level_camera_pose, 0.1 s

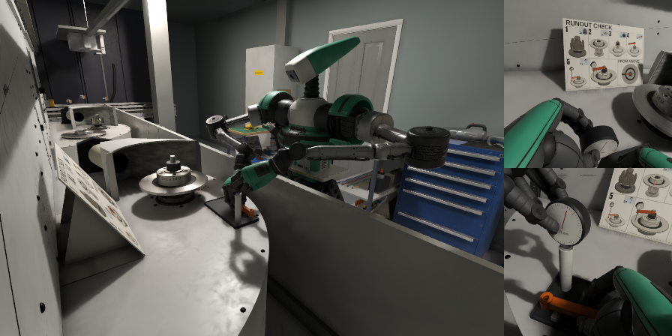R -38 430 869, 28 88 -38, -80 0 -60, 8, tips 15 35 124, 24 58 125, 7 59 125, -10 40 61, -21 39 55. L -34 317 785, -42 72 56, 80 0 60, 15, tips 15 -33 123, 23 -62 125, 6 -63 124, -10 -40 59, -21 -39 53. Base. Camera 1415, 0 31 95, 100 -2 0
R491607467528588462420500440008t500500500i500500500m500500500r500500500l500500500 L492579446458572556580500560015t500500500i500500500m500500500r500500500l500500500 B500500500

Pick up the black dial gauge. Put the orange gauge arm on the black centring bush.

R490605468528588462420500440000t503524490i498487495m499489495r500500499l500500499 L492577446458572556580500560000t504472488i498514495m499513494r500499499l500499499
